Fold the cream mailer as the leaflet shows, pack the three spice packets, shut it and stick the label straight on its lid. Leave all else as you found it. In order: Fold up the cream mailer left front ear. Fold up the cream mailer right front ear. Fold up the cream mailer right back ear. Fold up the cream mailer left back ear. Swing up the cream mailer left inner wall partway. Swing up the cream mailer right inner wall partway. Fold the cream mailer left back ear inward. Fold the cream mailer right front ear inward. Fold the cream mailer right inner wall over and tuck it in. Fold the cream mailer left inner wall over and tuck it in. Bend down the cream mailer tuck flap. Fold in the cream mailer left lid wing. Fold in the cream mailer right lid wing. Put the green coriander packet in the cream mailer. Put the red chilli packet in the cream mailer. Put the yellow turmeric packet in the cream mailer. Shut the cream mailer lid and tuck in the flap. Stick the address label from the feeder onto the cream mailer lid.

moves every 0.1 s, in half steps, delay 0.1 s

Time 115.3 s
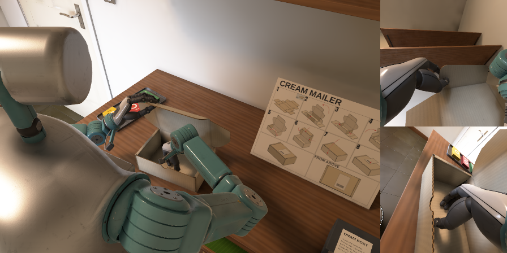C542 R477707423506599488453513587036t515522624i521572625m504572625e524657347 L462654444598515512488596476000t523444618i521427625m498436629e345659416

L426466502468500516500t496515504i500498500m503497498
L426478526460500520500t495521505i500492500m503495498
L440498556454500524500t495523504i500487500m504493499
L454512574452498524500t496525503i500484500m503488499
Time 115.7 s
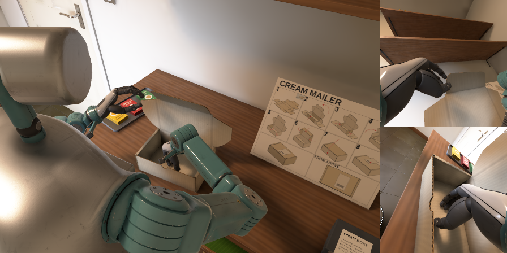C542 R477707423506599488453513588036t515522624i521572626m504572625e524657347 L449650447595530506476585453022t519463622i521421625m501431626e329647414

L460518578452496524500t497518501i500491500
L476524570454494524500t498511500i500498500
L488530566458490524500i500503500m501499500e524558476
L498542564458486526500i500504500e550594468
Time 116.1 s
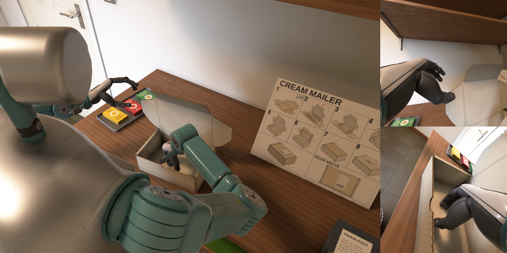C542 R477707423506599488453513587036t515522624i521572626m504572625e524657347 L442654462588547495464559427054t516484624i521409626m503420625e328645415

L502552570456482528500i500504500
L520558566458482528500i500504500
Ri501503500 L540564558460484526500i500505500
L562556530470488520500i500505500
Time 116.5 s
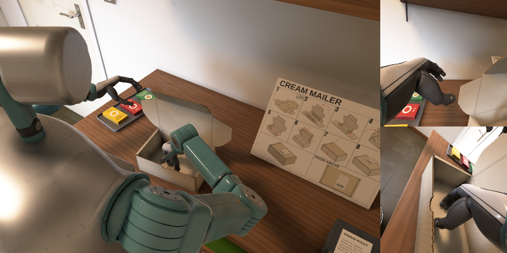C542 R477707423506599488453513588036t515522624i521572626m504572625e524657347 L443665475579560488466527410053t515485624i521414625m504421626e343657417

L576538498482492512500i500505500
Ri500503501 L558520486
L526508492
Lt500501500
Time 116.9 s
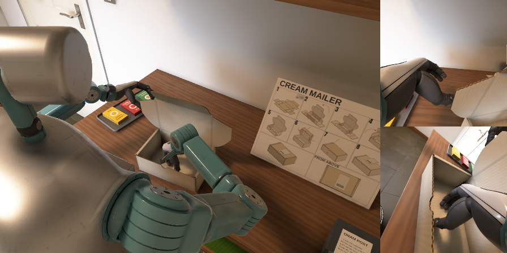C542 R477707423506599488453513587036t515522624i522573625m504572625e524657347 L455672475575564484469513406050t515485624i521420625m504421626e354662418

Ri500503502 L502502500500500502500
hold
L502500500
hold
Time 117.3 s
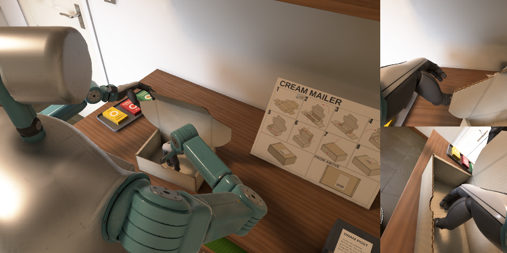C542 R477707423506599488453513588036t515522624i521572625m504572625e524657347 L456672475575564484469513406050t515485624i521420625m504421626e354662418

L498502496t500503501i500499500m500498500
Ri499503501 L490502484t500504501
L486502468t500506500i500497500m500496500
L486502454t501505500
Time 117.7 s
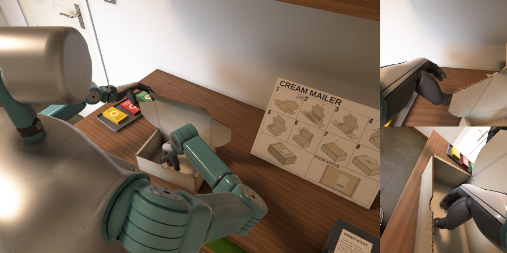C542 R477707423506599488453513587036t515522624i521572625m504572625e524657347 L454672473575565484469513406053t515487625i521419625m504419625e352662416

Ri500504501 L492500446t501506500i500497500m500497500
L502502446t501506500
L514502450t501505499
L526502458t501505499
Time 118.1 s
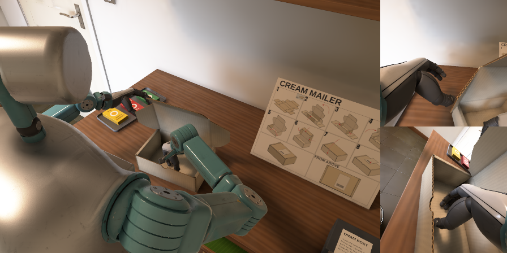C542 R477707423506599488453513587036t515522624i521572625m504572625e524657347 L453673462575565484469513406058t514489625i521416626m504416625e349666410

L536500466t501502500i500501500m500501500
L542500476t501500500
L544500484t501495500i500504500m500505500
L544502488i500505500m500505500
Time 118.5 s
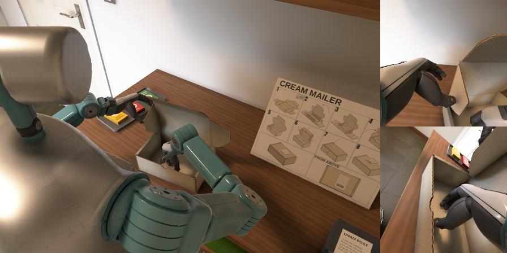C542 R477707423506599488453513587036t515522624i521572625m504572625e524657347 L460672455575564484469513406058t514489624i521417626m504417625e356670408

L540504492t501495500i500505500m500505500
L536504494t501496500i500505500m500505500
L530502496t501492500i500505500m500505500
L526502498t501495501i500505500m500505500
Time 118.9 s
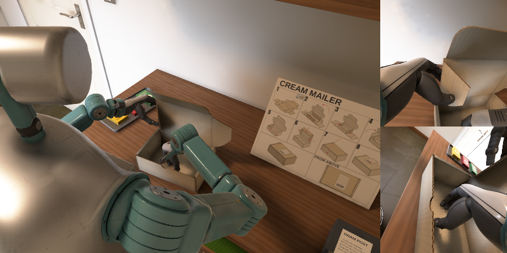C542 R477707423506599488453513587036t515522624i521572625m504572625e524657347 L467672453575564484468513406045t514483624i521423626m504423626e363672407

L520504498t501503501i500508500m500508500
Ri501504501 L516504498t501500500i500506500m500505500
L512504498t502494499i500503499m500501499
Lm500498499
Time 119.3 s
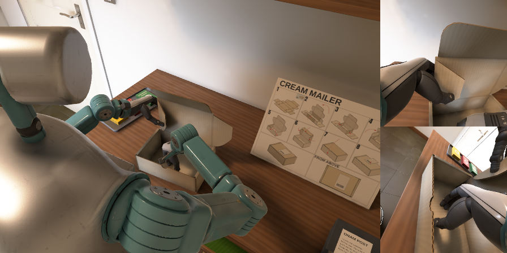C542 R477707423506599488453513587036t515522624i521572625m504572625e524657347 L471673453575565484468513406036t514482625i521431626m504431625e366672407

L504502500t502491499i500502499m500501499
hold
Ri500504502
Li500502500m500502500
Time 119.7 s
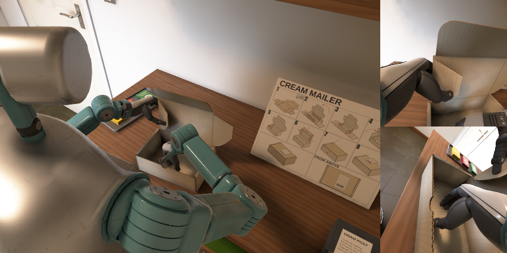C542 R477707423506599488453513588036t515522624i522572625m504572625e524657347 L471673452575564484469513406029t515475624i521432624m504431624e366673407

Li500503500
Lt501495499
Ri500505501 L492500502t501494499i500504500m500502500
L476500502
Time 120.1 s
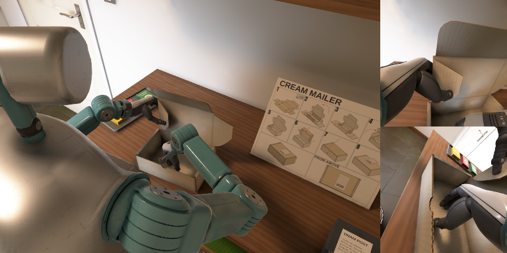C542 R477707423506599488453513588036t515522624i521572626m504572625e524657347 L471673452575564484469513406026t515474624i521434625m504432624e366673407

L456500506t500499500i500501500m500501500
L440500514t500502501
L432500528i500499500m500499500
Ri499505500 L428500544i500501500m500501500
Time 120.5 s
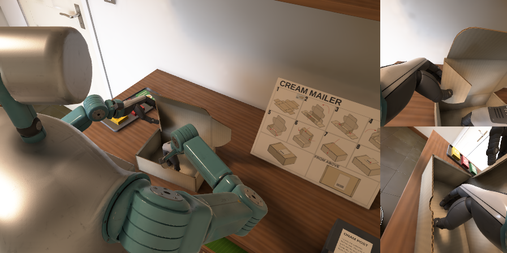C542 R477707423506599488453513588036t515522624i521572626m504572625e524657347 L461673454575564484469513406025t515473624i521433625m504433625e355669407

L438500534506514510500t500502500i500498500m500498500
R508526488t500498500i500506500m500501500 L452498510516530524500t500504500i500495500m500496500
R508492486t500496500i500509501m500505500 L462498492520540532500t500504500m500495500
R510450484i500509501 L466498486520542534500t500503500i500496500
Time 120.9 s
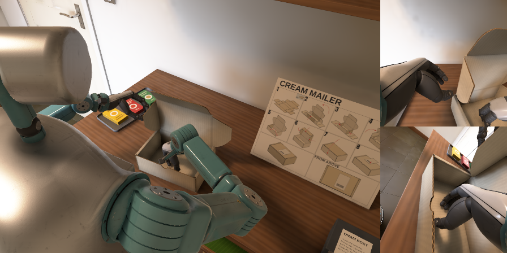C542 R477707423506599488453514587038t515521624i521575625m504573625e525657347 L448672458565573480455516412031t515476624i521431625m504430625e342657416

R510410486m500503500 L468498482520542534500m500498501
R510394480i500497500 L472498474520544534500
R530406470500506504500i500495500 L482502456520544534500
R554426464502514512500 L496508436520542532500
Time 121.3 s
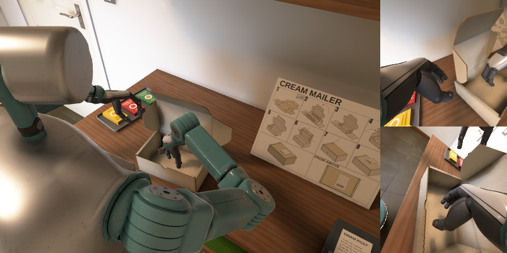C542 R480689419508599486454516587045t515518624i521580626m504577625e531651347 L441673453537590476427513433036t515478624i521428625m504427626e339646423

R578452460506522520500 L508512418520542532500
R594474456508528524500 L516514408520542534500
R602488454510532526500e554484382 L524514406520542534500
R602490456510532526500 L532516408518542532500
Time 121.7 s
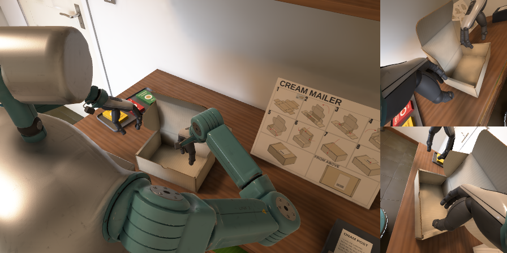C542 R496680410491599491468506595044t515518624i521577626m504577625e543648327 L441676436508598483408501460036t515478624i521428625m504427626e348648428

R602490460510532528500 L556518428514534526500
R602490468512534530500 L584518456510524520500
R596492492512538532500 L604520478508516514500
R584492520514540534500 L608522488506514510500
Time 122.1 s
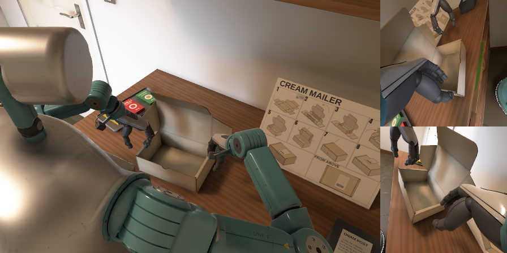C542 R517677403470595504492493599044t515518624i521577626m504577625e548642306 L454679424488599494403487481036t515478624i521428625m504427626e372653432

R574492540514542534500 L592542496504510506500
R568492546514542534500 L572566500504506504500
R564492548514542536500 L550588504
R562494548514540534500 L534600506
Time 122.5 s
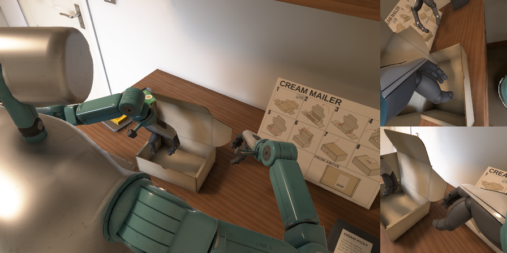C542 R531675412451583525525486596044t515518624i521577626m504577625e546645305 L472690423482598498403482487036t515478624i521428625m504427626e388656429

R544498532510528522500 L518590506
L504568504
L498548502
R498500500500502500500 L498538500
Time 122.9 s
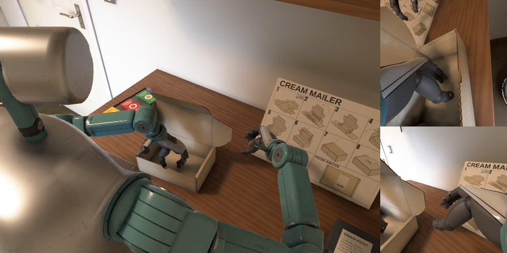C542 R539674418445574538542485589044t515518624i521577626m504577625e545648306 L476706424482598498403482487036t515478624i521428625m504427626e389660425

L498530500
R500502502500500500500 Li500496501
L490526500i500493502m500495501
Li500492503m500494502
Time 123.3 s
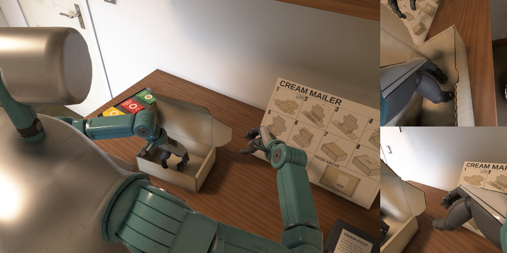C542 R538674418445574539543485589044t515518624i521577626m504577625e545648306 L477707424485599498402485487031t515478624i521433623m504432624e388660424

Li501490503m500493502
Li501489503m500493502
Li501488503m499492502
R502500504 Li501487503
Li501486503m499492503
R502502504 Li501485503
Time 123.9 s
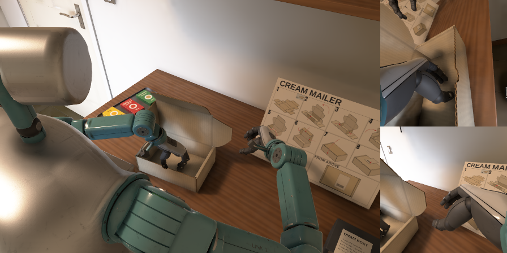C542 R538673418445574539543485589044t515518624i521577626m504577625e545648306 L477707424486599498402486487033t515478624i521433625m504428625e388661424

Li501484502
Li501484502
L492528500i501483502
R504500518502504504500t500497500i500503500m500502500 Li501482502
R506498556506516514500 Li501481502
R498498584508524520500m500502500 Li501480502m500493503
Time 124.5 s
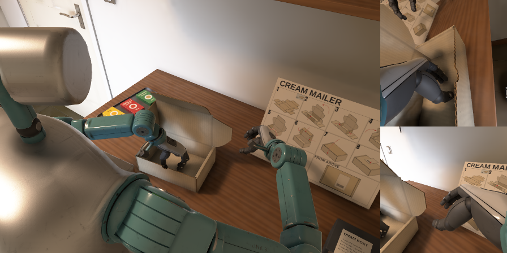C542 R539673421445573541545485588046t515516624i521578626m504578625e544650310 L476707424486599499402486487033t515478624i521432625m504428625e388661425

R470500584506520518500 Li501479501
R454498558504514512500t501497500i500502500m500503500
R464498514 Li501478501
R474502478t501496500i500503500m500503500 Li500479501
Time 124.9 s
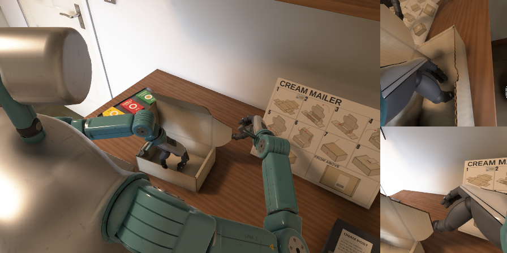C542 R533672435443565550557487581050t514515624i521580626m504580625e540655319 L476707424486599499402486487034t515478624i521430625m504427625e388661425

R472502462t500495500m500502500 Li500479501
R464502462t500494500i500503500m500503500
R458502470t501494500
R454502482t501494500
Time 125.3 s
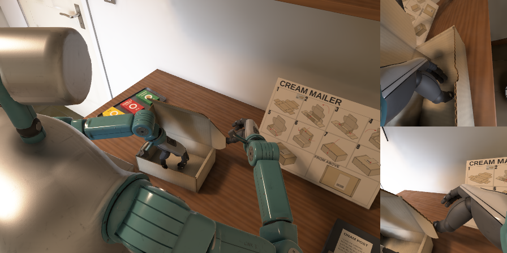C542 R525672427443564551558487581057t514512624i521583626m504584625e538657311 L476707424486599499402486487035t515478624i521429625m504427625e388661425

R454502496t501494500 Li500479501
R454500510t502495500i500499500m500499500
R458502520
R462502526t502503500i500497499m500496500
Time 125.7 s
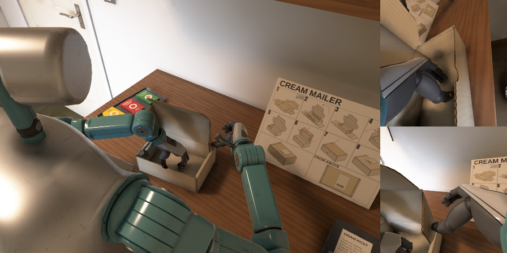C542 R516672427443564551558487581059t514510624i521584626m504584625e534661312 L476707424486599499402486487036t515478624i521428625m504427625e388660425

R466502528t501505500i500496500m500495500 Li501478501
R470504528i500495500m500495500
R476504526t501505500i500495500m500495500
R482504522t501508500i500492500m500492500 Lm500494502
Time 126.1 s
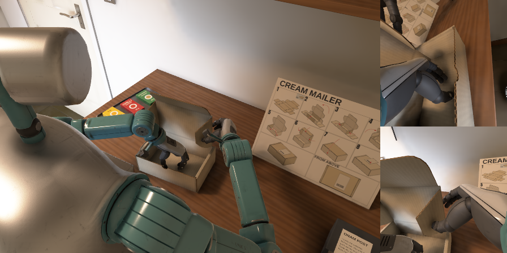C542 R509672432443564551557487581050t514514624i521579626m504579625e530665318 L476707424486599499402486487036t515478624i521428625m504427626e388660425

R486504520t501506500i500495500m500495500
R488504518t501497500i500492500m500493500
R492504512m500495500
R494506508i500494500m500492500 Lm500495502
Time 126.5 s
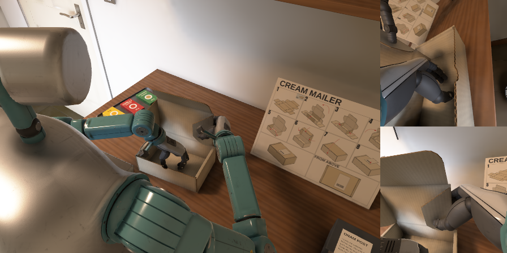C542 R506672435443564551557487581038t514519624i521572626m504572625e528666321 L476707424486599499402486487036t515478624i521428625m504427626e388660425

Ri500495500m500495500
R500504504i500495500m500495500
Rt501505500i500498499m500500499 Li500478501
Rt502509500i500497499m500499499
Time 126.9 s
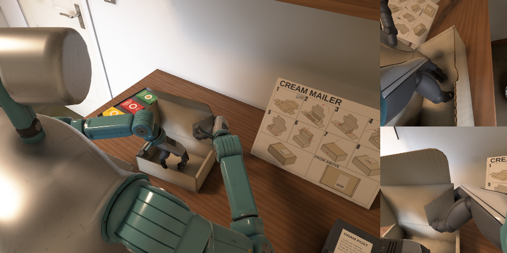C542 R504673435443564551558487581036t514514624i521565626m504565625e527666322 L476707424486599499402486487036t515478624i521428625m504427626e388660425

Rt502510499i500497499m500499499
Ri500496499m500498500 Lm500496501
Rt501507499i500495499m500497500
Rt500507500i500493499m500496500 Li501477500
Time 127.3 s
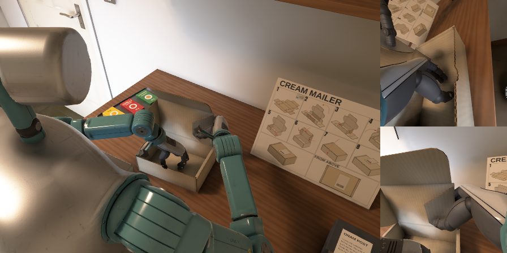C542 R504673435443564551558487581027t515521624i521563625m504563625e527666322 L476707424486599498402486487036t515478624i521428626m504427626e388660425

Rt500508499i500493498m500496499
R504504502t500509499i500492498m500495499
Rt500510498i500492498m500495499 Lm500497501
Rt500509498i499492498m500495499
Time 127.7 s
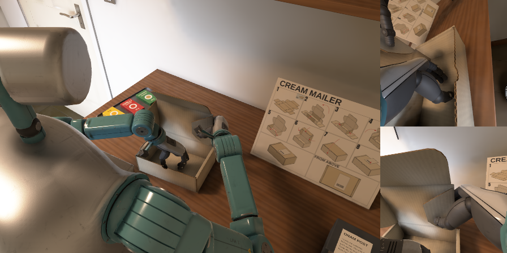C542 R504673435443564551558487581017t515526624i521557624m504559624e527666322 L476707424486599498402486487036t515478624i521428625m504427625e388661425

Rt500510498i499492498m500495499
Rt501509498i499492498m501495499
Rt501509498i500492498m501495499
Rt501508498m500495499
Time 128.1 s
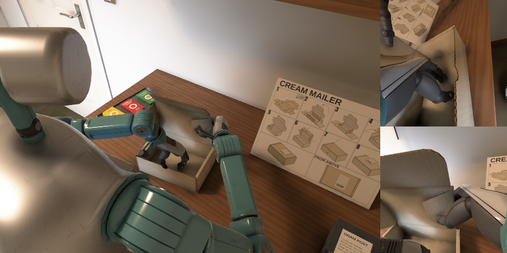C542 R504673435443564551558487581005t515533622i520552623m504554623e527666322 L476707424486599498402486487036t515478624i521428625m504427625e388661425

Rt500506499i500496499m500497500 Lm500498501
R510502496t500503500i500498500m500499500
R518502484t500501500i499499500
R532502470t500500499i499500499m500500499
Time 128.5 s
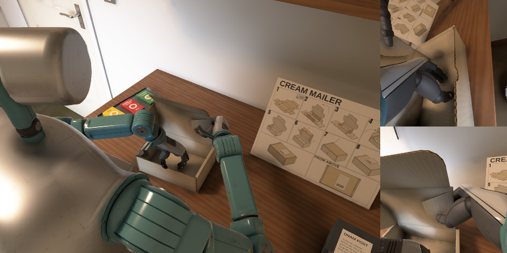C542 R505673435443564551558487581005t515533623i521552624m504554625e528666320 L476707424486599498402486487036t515478624i521428625m504427625e388661425

R544500460t500502499i500498499m500498499e532476452
R564498460t500502499
R580500464i500498499m500497498 Lt500501500i501476500
R568496478498490492500t500495500i499503499m500505499 L492502500t500507500i500469499m500492501
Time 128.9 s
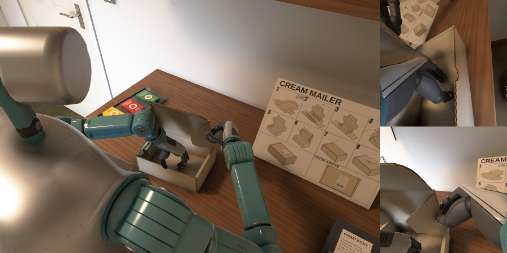C542 R515673427443564551558487581005t515533622i521552624m504553624e535659310 L476707424486599498402486487036t515478624i521428625m504427625e388660425

R540490494496476478500t500487501i500517501m500514500 L490460498t500512500i500462496m500484500
R514486504494466468500t500482502i500522502m500519502 L486422498t500516500i500462492m500482499
R504484504492462466500t500487502i501518502m500517502 L478398496t500513500i500498499m500490499
R502484502492460464500t500494501m500511501 L458404496500492500500i500516503e478470530
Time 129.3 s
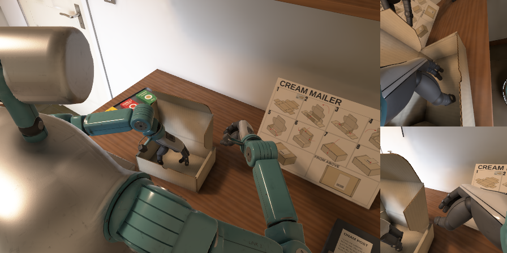C542 R523671425447575539540482590035t515519624i521570625m504568625e544649313 L474696423483599498402483486078t515492624i521388621m504410626e387657428

R502486502492460464500t501500500i500504500 L438422500500484498500i500520504m500501500
R502486502492462466500 L418448508502474498500i500512502
R500486502492462466500t500501500m500501500 L402470512502466496500
R500486502494462464500i500501500 L394486514502462496500
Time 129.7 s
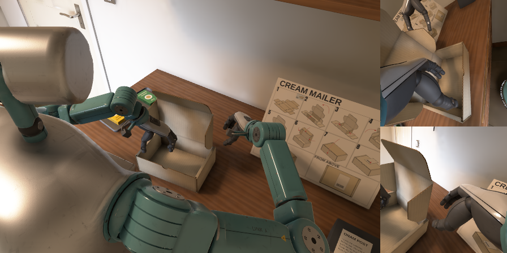C542 R524668424459589520508481598044t515517624i521576626m504576625e547643321 L460681424486599497405485473073t515497624i521409625m504409625e373654431

R500486502494462464500 L392492520500462500500
R502488502492462466500 L408496538500464498500
R502488502492462466500 L428498564506468494500
R500488502492462466500 L452502586508472494500
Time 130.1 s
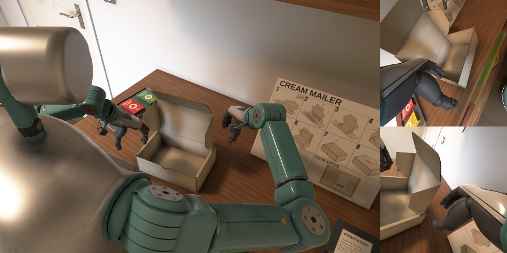C542 R525666424479598507476488596045t515517624i521577626m504577625e548638330 L440679430490599495415489448073t515497624i521410626m504410625e352650429

R500488500492462464500 L470506598504478496500
R500492502494472474500 L482508604502480498500
R500498502498486488500 L486506606502482498500
R500500500 L486506606504482498500
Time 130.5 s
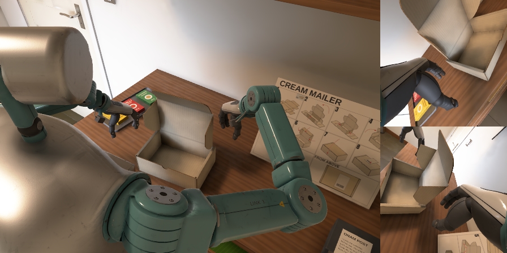C542 R526664424499600500454499589045t515517624i521577626m504577625e548634335 L434680448493600497424493436073t515497624i521410626m504410625e347647429

R500500498500500500500 L484506606504482496500
L484508606504482496500
L486508606502482498500
L486508604502482498500
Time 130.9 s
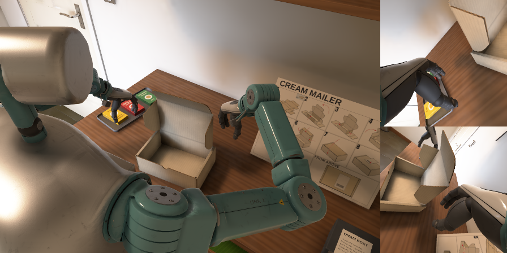C542 R525664424500600500453500588045t515517624i521577626m504577625e548634336 L430682474496600498434496425073t515497624i521410626m504410625e350645431

L486506604504482496500
L486506606504480496500
L486506606504480498500
L486508606504482498500
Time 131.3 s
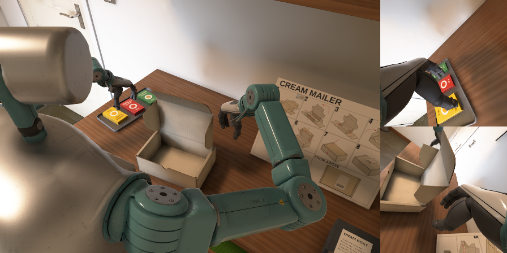C542 R525664424500600500453500588045t515517624i521577626m504577625e548634336 L427683496499600498445498417073t515497624i521410626m504410625e357644435

L486508604504482498500
L490506576502486498500
L496502536
R500500500
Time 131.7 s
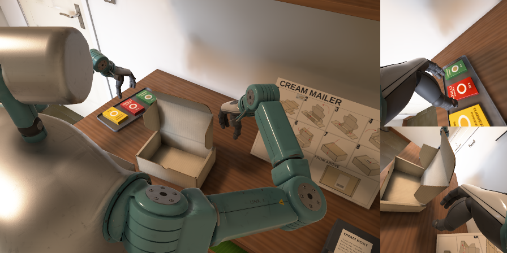C542 R526664424500600500453500588045t515517624i521577626m504577625e548634336 L425684514500600499454499411073t515497624i521410626m504410625e366641439

hold
L500500498502500500500
L500502500
hold
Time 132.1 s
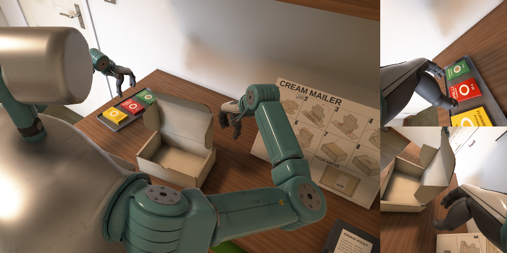C542 R526664424500600500453500588045t515517624i521577626m504577625e548634336 L425684514500600500454500411073t515497624i521410626m504410625e366642438

hold
hold
R498500498 L500498498
R496498498
hold
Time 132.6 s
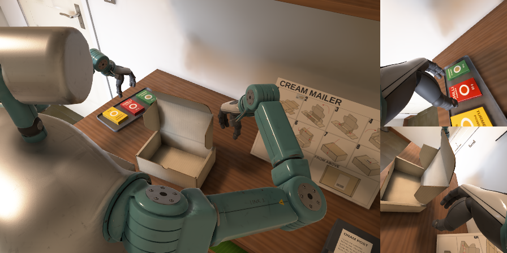C542 R525664424500600500453500588045t515517624i521577626m504577625e548634335 L425684514500600500454500411073t515497624i521410626m504410625e366642438

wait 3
B500501499
R502500502 B500503497
R502500502500498500500 B500505496
R502500504 B500506494
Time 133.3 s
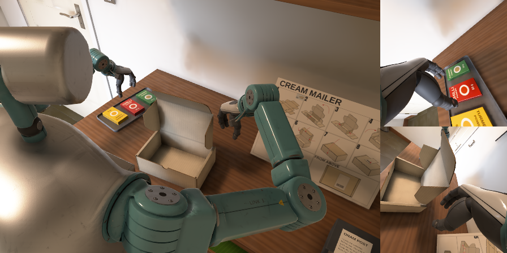C542 R525663424500600500453500588045t515517624i521577626m504577625e547634335 L425684515500600500454500411073t515497624i521410626m504410625e365642439

R504500504500496500500 B500507493
R506500504500496500500 B500508491
R504500504500496500500 B499509490
R504500506500496500500 B499511489
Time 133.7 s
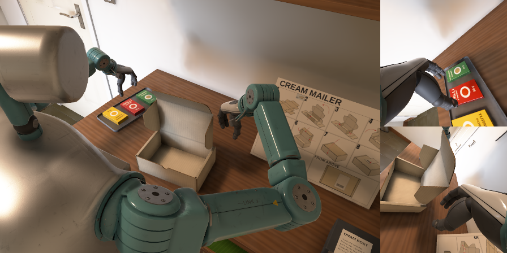C542 R525663424500600500453500588045t515517624i521577626m504577625e544633335 L426684516500600500452500412073t515497624i521410626m504410625e365642442

R504500506500494500500 B500512488
R506500506500494500500 B500513487
R508502506500494500500 B500514486
R508500506500494500500 B500515486
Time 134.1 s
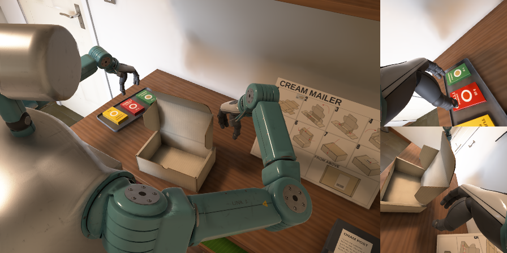C542 R525663424500600500453500588045t515517624i521577626m504577625e540633335 L428684518500600500449500414073t515497624i521410626m504410625e365642446

R506500508500494500500 B500515485
R508500510500494500500 B499515484
R508500508500494500500 B499516484
R508500506500494500500 B500517484
